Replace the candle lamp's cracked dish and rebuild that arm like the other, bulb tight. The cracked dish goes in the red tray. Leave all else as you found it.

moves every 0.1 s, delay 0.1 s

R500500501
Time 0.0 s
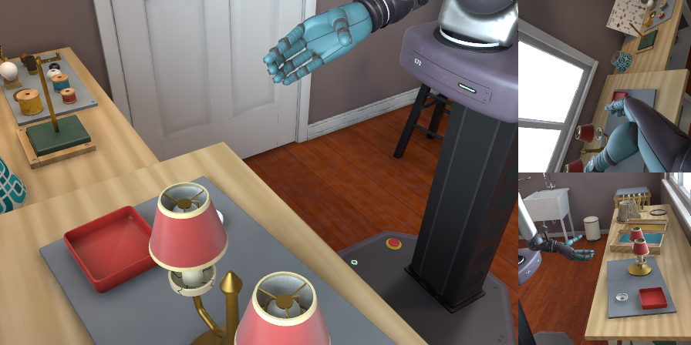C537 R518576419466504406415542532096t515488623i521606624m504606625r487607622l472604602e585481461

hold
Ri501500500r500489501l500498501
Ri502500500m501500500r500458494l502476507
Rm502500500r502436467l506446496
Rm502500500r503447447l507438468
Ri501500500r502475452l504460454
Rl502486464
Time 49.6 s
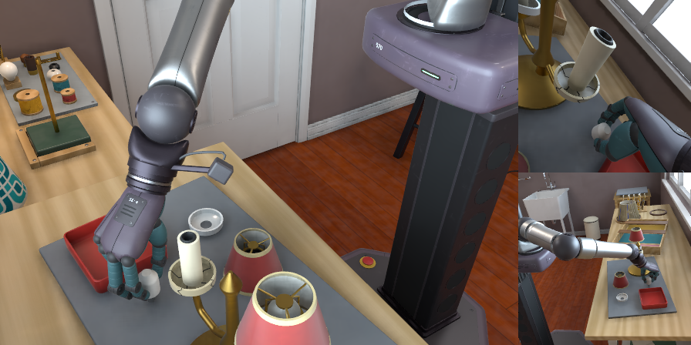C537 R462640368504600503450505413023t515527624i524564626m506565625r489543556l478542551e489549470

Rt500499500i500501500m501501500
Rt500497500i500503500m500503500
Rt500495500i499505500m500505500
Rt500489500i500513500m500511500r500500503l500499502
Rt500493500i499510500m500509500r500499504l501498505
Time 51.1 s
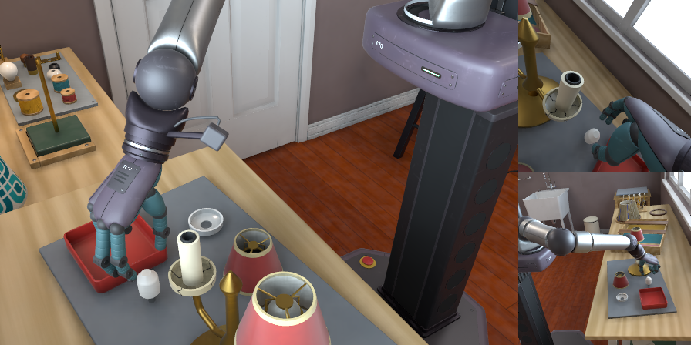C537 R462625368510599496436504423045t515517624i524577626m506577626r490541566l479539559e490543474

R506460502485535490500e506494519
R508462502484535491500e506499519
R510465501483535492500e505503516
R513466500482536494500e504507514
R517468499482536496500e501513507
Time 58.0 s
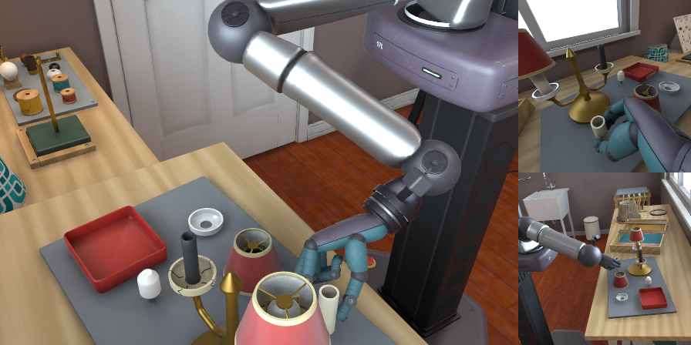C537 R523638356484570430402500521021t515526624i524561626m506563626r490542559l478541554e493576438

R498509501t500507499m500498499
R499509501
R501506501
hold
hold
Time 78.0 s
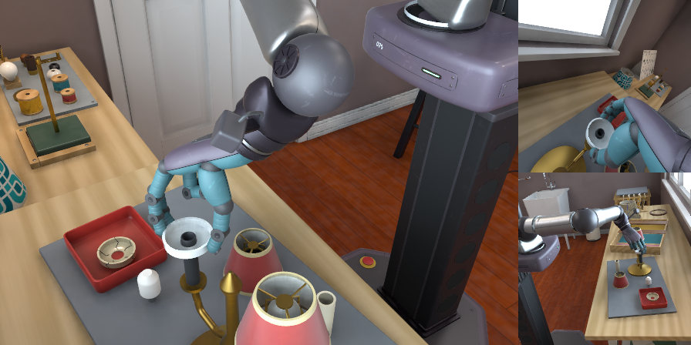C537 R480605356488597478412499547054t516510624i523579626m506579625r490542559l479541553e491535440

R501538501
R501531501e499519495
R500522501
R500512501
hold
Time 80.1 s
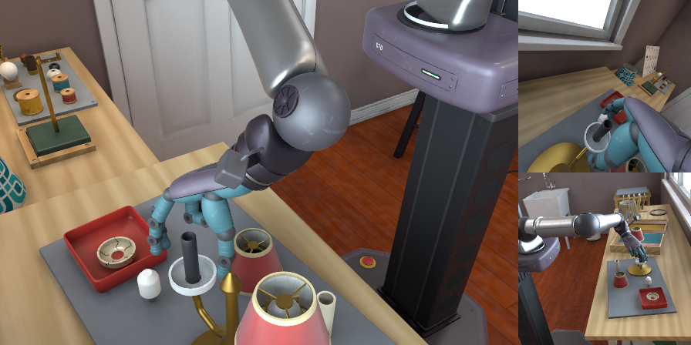C537 R481612356487596476412500547076t515501624i524592626m506592625r490539564l478540558e490539439

R541463512489493505500r500501501l501499502e501482519
R553483514488493506500e499494513
R558500515487492505500
R559517514486492505500
R557527512486491505500e497521489
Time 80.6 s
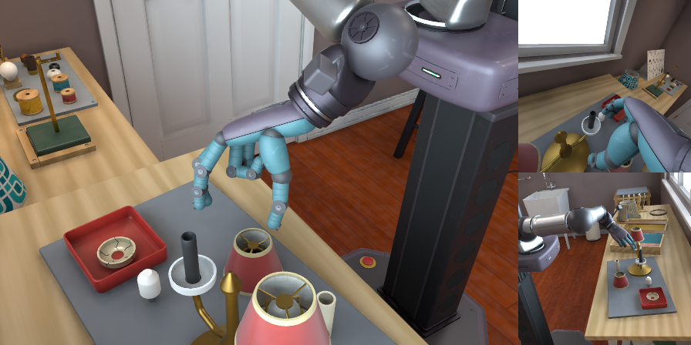C537 R498598360483590460407499538075t515502624i524592626m506592625r491540566l479539560e490533446

R553536510486492504500e499530479
R548542507487492504500e500535473
R539546503488493503500e501538473
R530547500490493502500e503539474
R519540498493495501500
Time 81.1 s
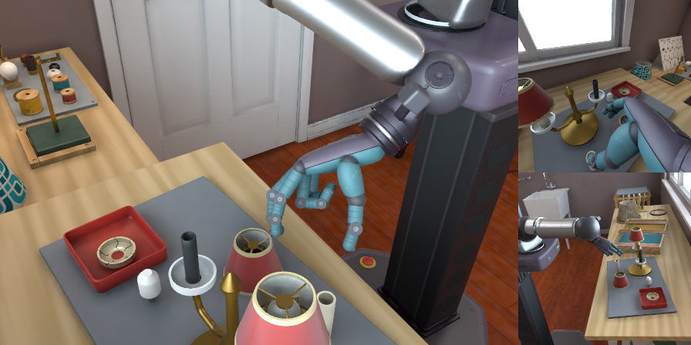C537 R519613363483579441404500527075t515502624i524592626m506592625r491540566l479539560e490545437

R509530497495497501500
R503516497
hold
hold
hold
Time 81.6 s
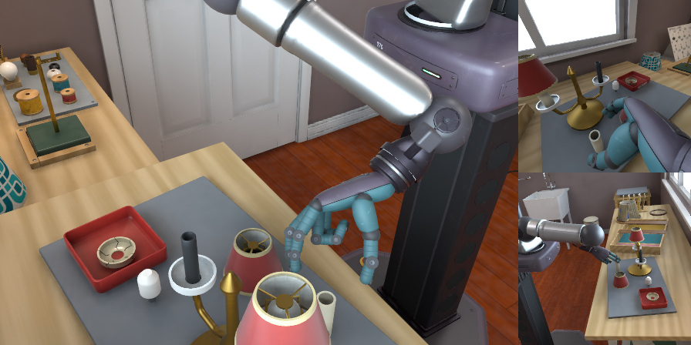C537 R524625361485574434402500522075t515502624i524592626m506592625r491540566l479539560e491554432

R499512497t500506500i500496500m500494500
R498524493t500512500i500490500m500488500
R498535490t500512500i500490500m500488500
R498536489t500511500i500490500m500489500
R498531491t500503500i500496500m500495500e504520493
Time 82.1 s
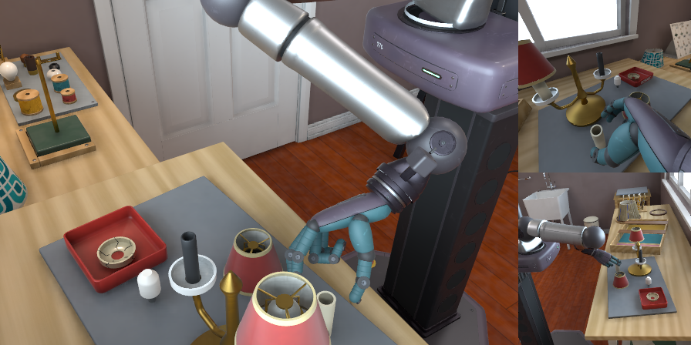C537 R524633358485574434403500522054t515513624i524583626m506581625r491540566l479539560e492558430

R499522494t500502500i500495500m500497500
R499512498i500499500m500499500
Rt500505499i500497499m500497499r500500498l500500498
Rt500501500m500499500r499500500l500500499
Rt500505499i500496499m500497499r500500498l500500498
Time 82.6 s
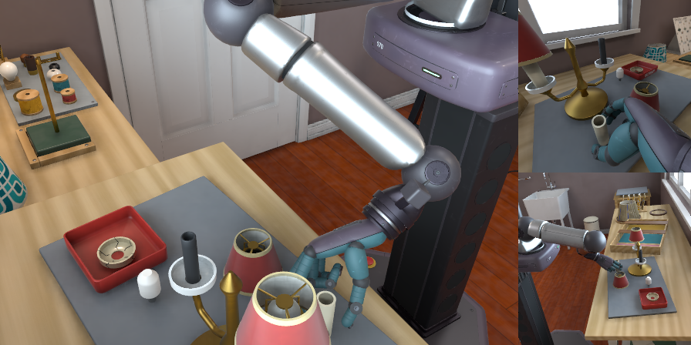C537 R523641356485574435402500522044t515518624i524577625m506575625r491540565l479539559e494564427

Rt500499500i500499500m500501500r500500501l500500501
Rr500500501
Rm500502501
Rt500504501i500496501m500496501
hold
Ri500496500m500495500
Rt500505500i500494500m500494500
Rt499505500i500494500m500494500
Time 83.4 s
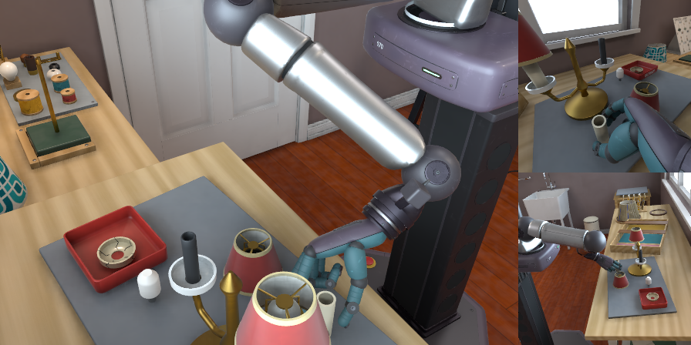C537 R523641356485574435402500522035t516522625i524572626m506571626r490540566l479539560e494564427

Rt499505500i500495500m500494500
Rt500505500i500494500m500494500
Rt500506500i500494500m500494500
Rt500501500i500494500m500499500
Rt500503499i500498499m500498499
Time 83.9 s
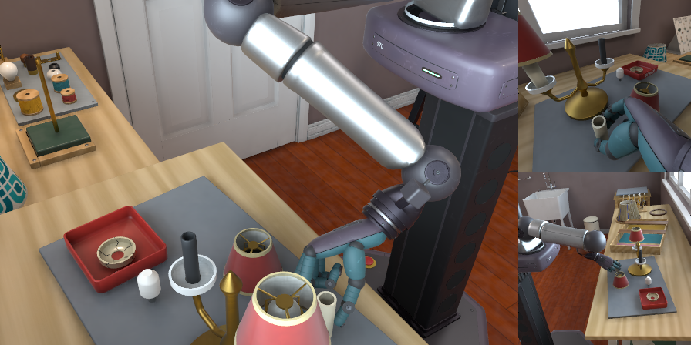C537 R523641356485574435402500522022t515527625i524564626m506564626r490540566l479539560e494564427

Rt501508498i500497499m500496498r500500499l500500499
Rt501509498r500500497l500500497
R500492501t501509498l501500497
R500479501i499496499r500500497
R497462501500502500500r500500497l501501498
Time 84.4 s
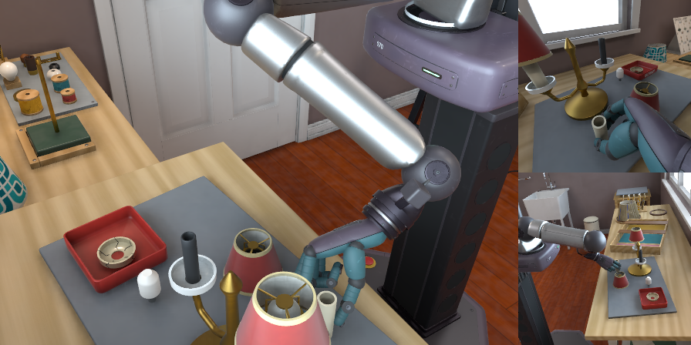C537 R523641356485574435402500522021t515528625i524563626m507563626r490540564l479539557e494564427

R493450501500504500500
R486443501500506500500r500501498l500500498e494470515
R480441501500507500500r500501498l500500498
R473443501500508500500
R467446501500508500500
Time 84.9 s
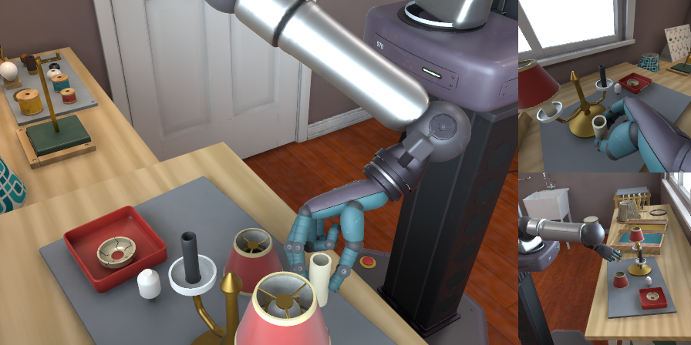C537 R519621356481574436404500528020t515528625i524563626m507563626r490541560l479540555e491552432

R462450501500508500500e497469528
R458453501499508500500e498473530
R455457501499508500500e499476530
R451461501499508501500e500478528
R450469502500507501500e501483525
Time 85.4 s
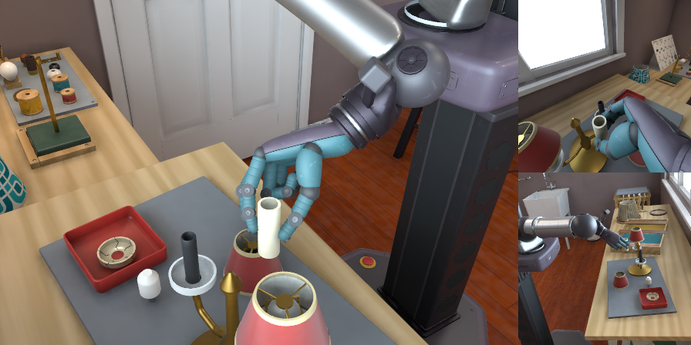C537 R502600356474574438408501539020t515528625i524563626m507563626r490541559l479540554e489538444

R451478502500506501500
R459490501500504500500
R472502501500503500500
R486508501
R495507501
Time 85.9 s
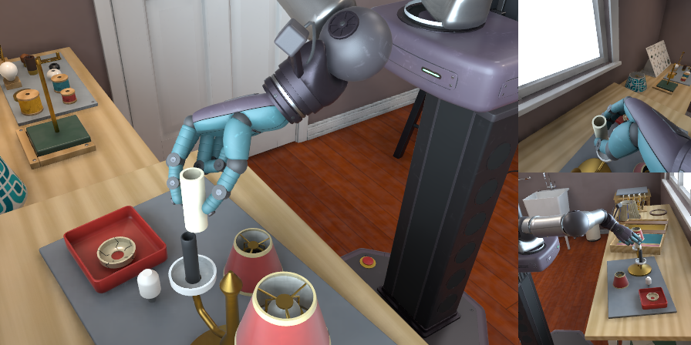C537 R482591356469574441412500547020t515528625i524563626m507563626r490541559l479540554e490533453

R499503501
hold
hold
R501504501501501500500
R500508501503501500500
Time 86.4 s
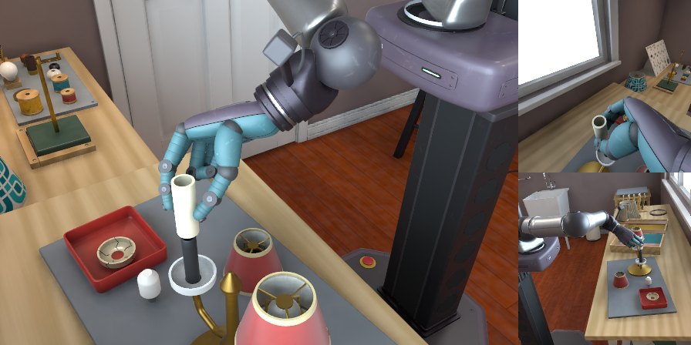C537 R481594356468574441412500547020t515528625i524563626m507563626r490541559l479540554e489534453

R500512501
R500515501502500500500
R501522501e498513496
R501529500e498519493
R501536501e498523492
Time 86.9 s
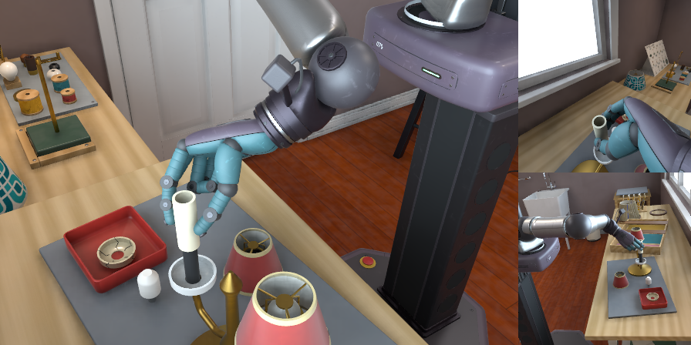C537 R481601356468576444412499548020t515528625i524563626m507563626r490541559l479540554e489536451

R501536501e498522493
R500530501e499520494
R501521501
R501512501
hold
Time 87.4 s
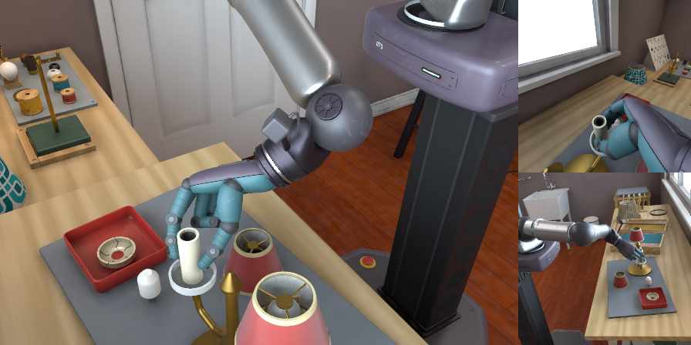C537 R481614356468576444412499548020t515528625i524563626m507563626r490541559l479540554e488545448

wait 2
Rt500504499i500498499m500498499
Rt499500500i500499500m500499500
Rt500498500i500502500m500502500
Rt500496500i500505500m500504500
Rt500490500i500513500m500511500r500500502l500500501
Rt500489500i500513500m500512500l500499502
Rt500493500i500509500m500509500l501498503
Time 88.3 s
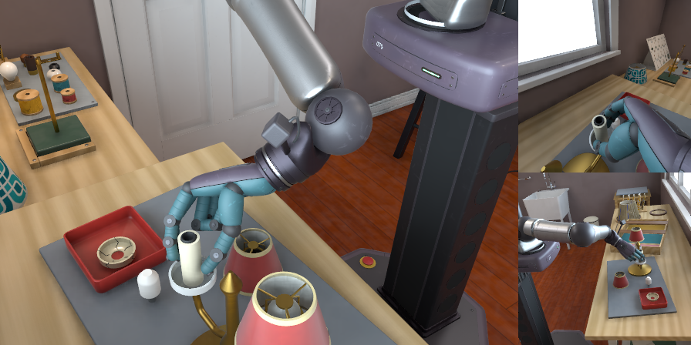C537 R481614356468576444412499548035t515521625i524571626m507571626r490541560l479540554e488546448

Rt500498499i500503499m500503499r500500502
Rl500500502
Rt500501500i500499500r500500502l500500502
R501492503501498500500r500500502
R503478507502495499500
R502465511505487497500r500500502l500501501
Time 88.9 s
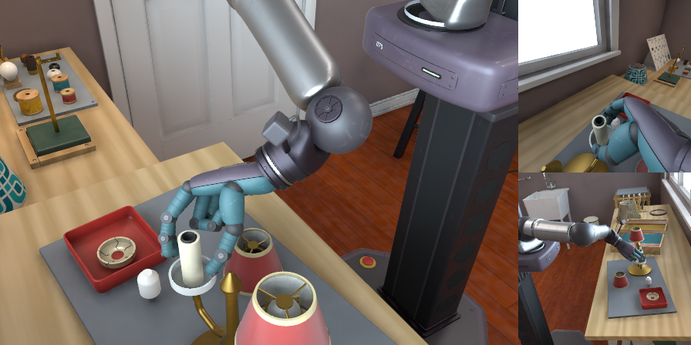C537 R481613356469577444412498547044t515517625i524576626m507576625r491541564l479538558e488545448

R500456515508478494500e506458551
R493460518511470492500l500501501
R485469520513466492500
R478485518514465494500
R474502513515465495500e513480534
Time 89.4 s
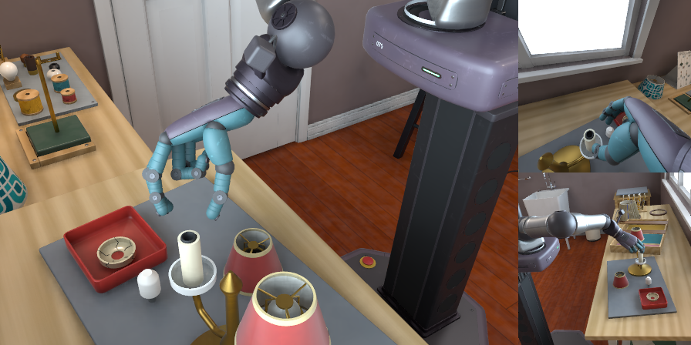C537 R479599363496586449401503512044t515517625i524576626m507576625r490541565l479539559e491529468

R473515509515464497500e507492518
R474523505516464499500e501500505
R477526504516464501500e497505494
R481529502516464502500e494511488
R484532501515464504500e492516485
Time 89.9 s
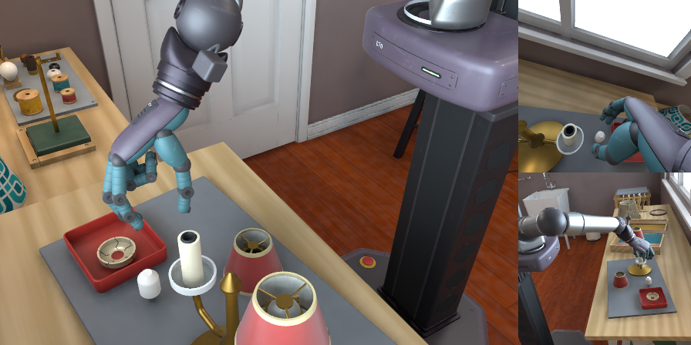C537 R469607367520595476408509462044t515517625i524576626m507576625r490541565l479539559e494524475

R486534500515464506500e490523482
R488536499514465507500
R491539499514466508500
R494537500511471508500
R497531500508478507500
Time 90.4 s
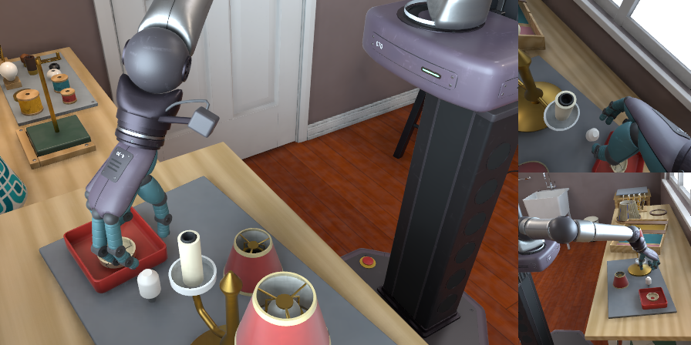C537 R463623368516598507438516423044t515517625i524576626m507576625r490541565l479539559e491534468

R499521500505486505500
hold
R501504501
hold
hold
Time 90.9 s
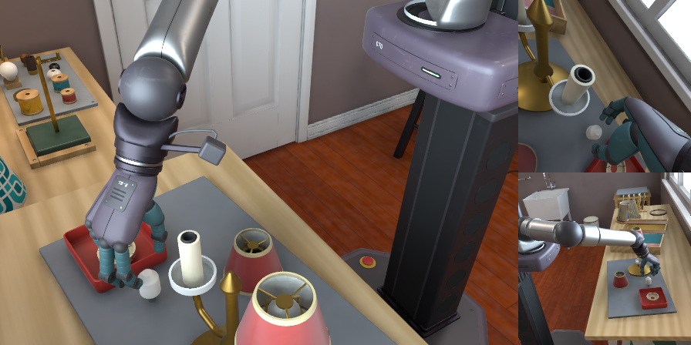C537 R462630368509598515450517415044t515517625i524576626m507576625r490541565l479539559e489539464

R500508501
R500516501
R500522501
R501521500
R501518500
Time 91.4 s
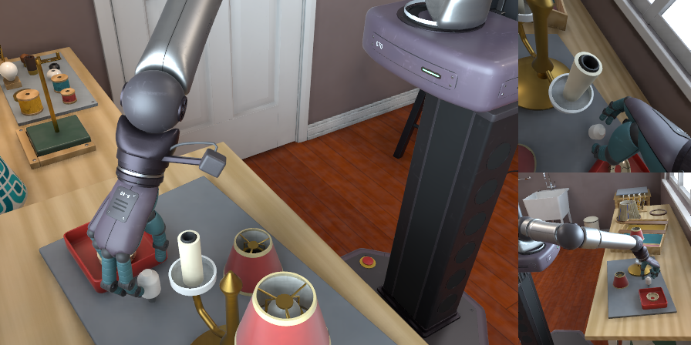C537 R462635368509598515450518415044t515517625i524576626m507576625r490541565l479539559e489541463

R501513501
R501508501
hold
hold
hold
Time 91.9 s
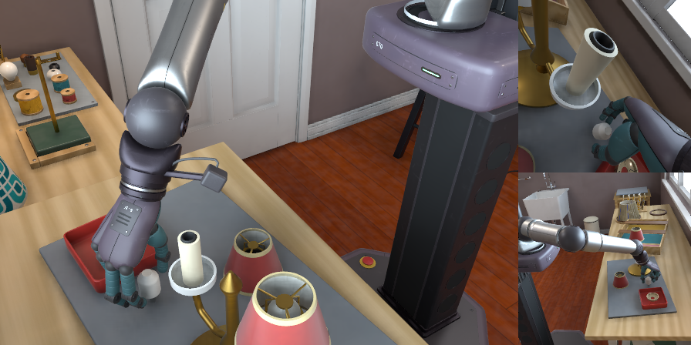C537 R462640368509598515450517415044t515517625i524576626m507576625r490541565l479539559e488544462

Rt500506500i500494500m500496501
hold
Ri500494500m500495500
Rt500505500i500494500m500494500
Rt500505500i500494500m500494500
Rt500505500i500494500m500495500
